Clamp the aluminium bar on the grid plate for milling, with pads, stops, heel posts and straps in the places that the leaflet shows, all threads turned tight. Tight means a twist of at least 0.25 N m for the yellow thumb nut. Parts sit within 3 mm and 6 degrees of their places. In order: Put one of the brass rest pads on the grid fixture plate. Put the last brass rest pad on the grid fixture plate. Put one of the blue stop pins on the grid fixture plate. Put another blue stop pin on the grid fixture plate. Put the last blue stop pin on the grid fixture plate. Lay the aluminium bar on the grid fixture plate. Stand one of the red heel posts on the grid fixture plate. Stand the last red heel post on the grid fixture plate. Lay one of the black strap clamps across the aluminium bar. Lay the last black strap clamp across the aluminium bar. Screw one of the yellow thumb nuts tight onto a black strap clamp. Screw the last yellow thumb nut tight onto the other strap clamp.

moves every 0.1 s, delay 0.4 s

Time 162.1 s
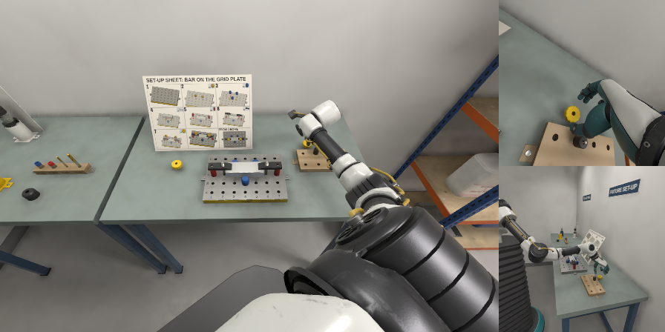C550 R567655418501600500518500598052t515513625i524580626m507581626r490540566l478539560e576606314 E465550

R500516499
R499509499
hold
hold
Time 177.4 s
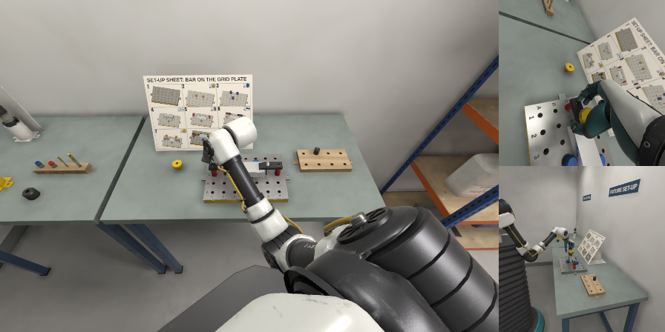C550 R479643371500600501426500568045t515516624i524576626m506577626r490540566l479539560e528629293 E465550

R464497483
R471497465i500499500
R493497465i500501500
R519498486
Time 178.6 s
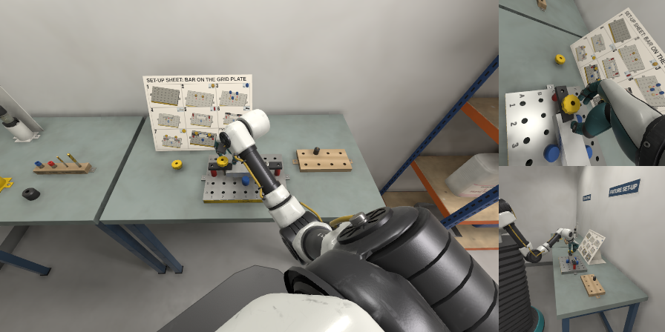C550 R485644381500600500426500568045t515517624i523578625m506577625r490540566l479539560e538627300 E465550

R535499515
R528500533
R508501533
R482500512
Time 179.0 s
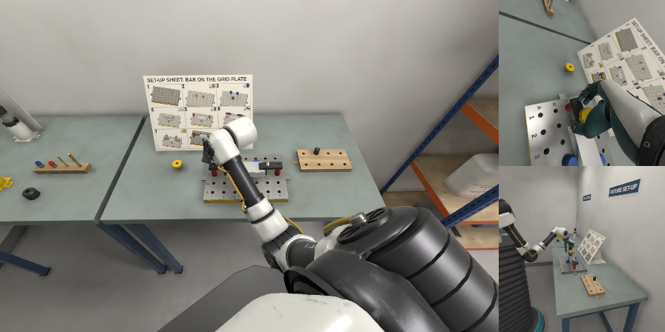C550 R479643371500600501426500568045t515516624i523576625m506577625r490540566l479539560e528629293 E465550

R464497483
R471497465
R493497465
R519498486
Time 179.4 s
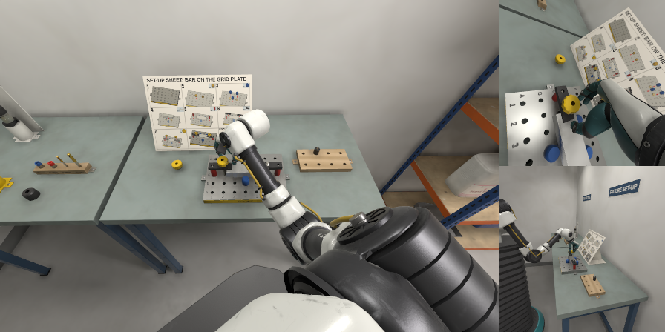C550 R486644380500600500426500568046t515517624i524578625m506577625r490540566l479539560e538627300 E465550

R535499515
R528499533
R507500533
R482500512i499494500
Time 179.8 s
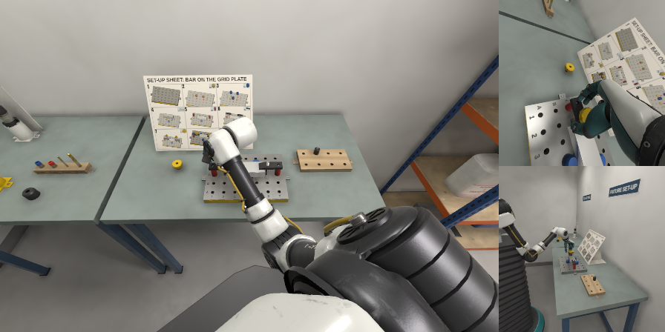C550 R479644371500600501426500568045t515516624i524577625m506577625r490540566l479539560e528629293 E465550

R465498482
R471497465i500500501
R493497465i500501500
R519498487
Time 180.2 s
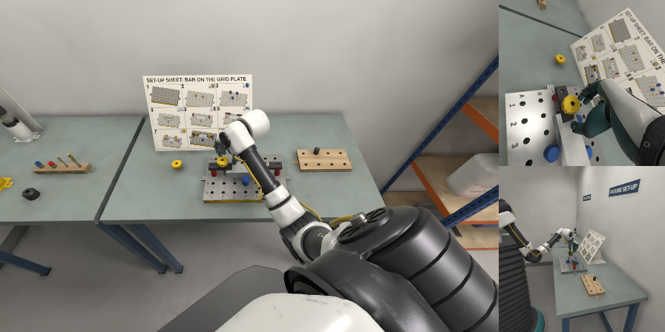C550 R485644381500600500426500568045t515517624i524577625m506577625r490540566l479539560e537627300 E465550

R535500515
R527499532
R508500533
R482499512i499494500
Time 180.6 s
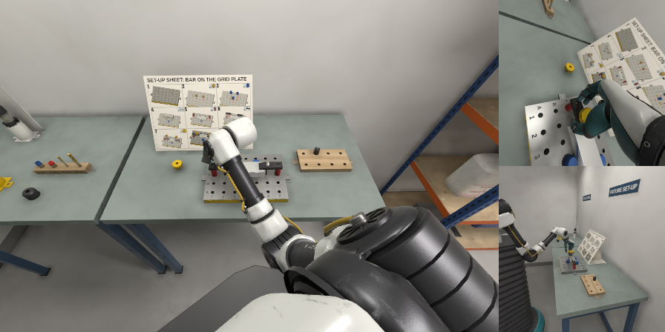C550 R478644372500600500426500568046t515516624i524577626m506577625r490540566l479539560e528629292 E465550

R465497483
R471497465i500499500
R492497465
R512498484
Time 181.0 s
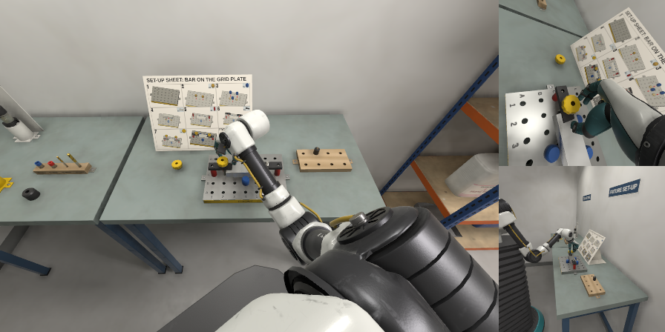C550 R485644381500600500426500568045t515517624i524578625m506577625r490540566l479539560e537627300 E465550

R517499509
R511499520
R504499515m500498500
R500499504m500498500
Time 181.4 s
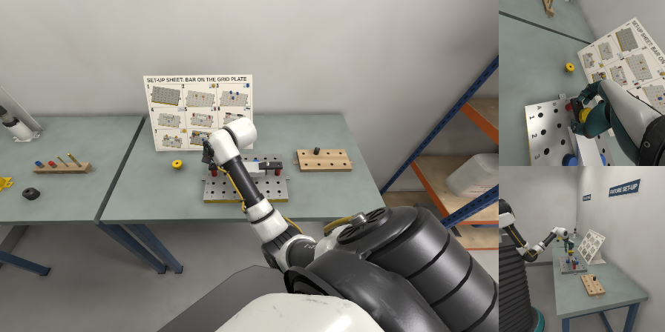C550 R479644371500600501426500568045t515516624i524576626m506577625r490540566l479539560e528629293 E465550

hold
hold
hold
hold
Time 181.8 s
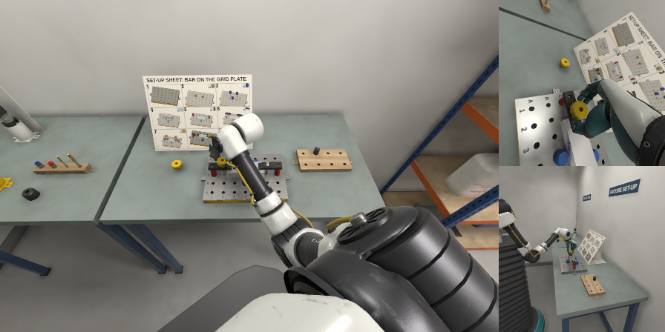C550 R482644376500600500426500568045t515517624i524576625m506577625r490540566l479539560e533628296 E465550

R500499500
R499500500
hold
hold
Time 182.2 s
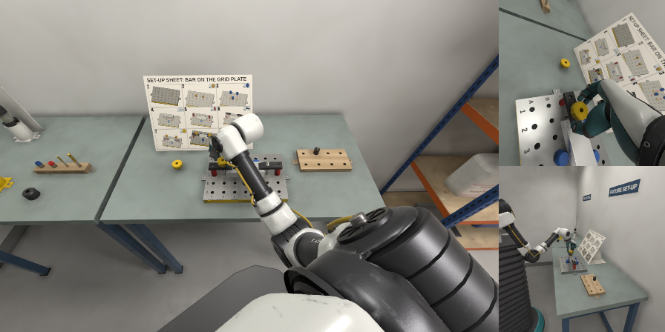C550 R482644376500600500426500568044t515517624i524576625m506576625r490540566l479539560e533628297 E465550

hold
Rt500506500i500494500m500494500
Rt500503500i500498500m500499500
Rt501513498i499493499m500494499r500500498l500500498
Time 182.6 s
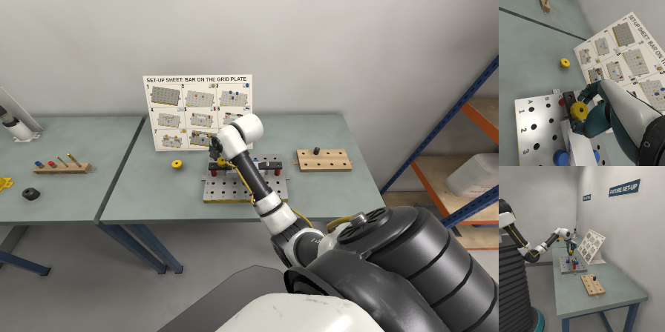C550 R482644376500600500426500568044t515517624i524576625m506576625r490540566l479539560e533628296 E465550

Rt500504500i500494500m500495500r500500501l500499500
Rt500498500i500495500m500495500r500500501l500499500
Rt500503500i500499500m500499500r500500501l500500501
Rt501517496i499494498m500494498r500501498l500501498
Rt503530491i498488497m500489496r500500497l501500497
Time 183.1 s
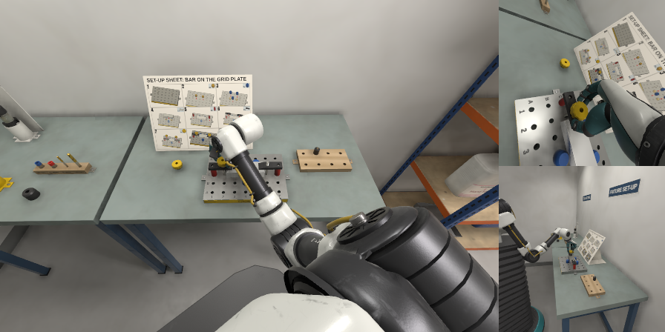C550 R482644376500600500426500568036t515521624i524572625m506573625r490540566l479539559e533628296 E465550

Rt503532489i498486496m499487495r500500497l501500497
Rt503532489i498483496m499485495r500500497l501500497
Ri498483495m499485494r500500497
Rt504531489r500500497l500500498
R500498499m500486495r500500497l500500498
